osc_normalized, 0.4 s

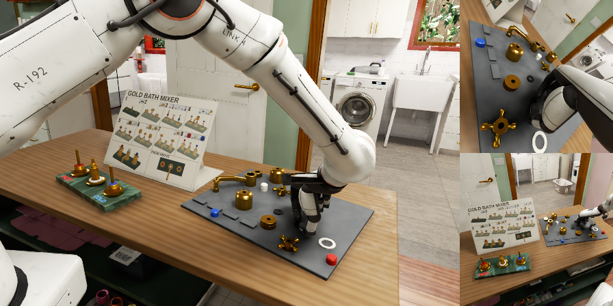R 482 -512 8, 3 0 -100, 98 17 3, 7, tips 25 45 154, 25 85 156, 9 62 97, -14 57 87, -30 57 78. Base. Camera -191 -369 464, 93 6 -36, 8 -100 2

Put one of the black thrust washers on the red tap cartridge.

[0.001, 0.001, 0.018, 0.000, 0.000, 0.000, 1.00, 0.000, 0.000, 0.000, 0.000, 0.000, 0.000, 0.000, 0.004, -0.033, -0.002, 0.009, -0.031, -0.006, 0.009, -0.025, 0.000, 0.000, 0.000]
